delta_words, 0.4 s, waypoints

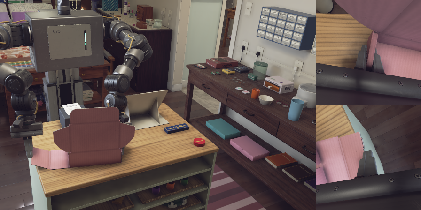R -441 734 1031, 13 93 -33, -96 4 -28, 0. L -102 743 1095, 15 84 -51, -96 1 -27, 9. Base. Camera 771, 3 43 90, 100 -7 0

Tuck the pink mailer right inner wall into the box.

R right 9 up 25 tipaway 2 ccw 3 tipright 7 L down 13 near 2 tipaway 0 close 2 B500500501
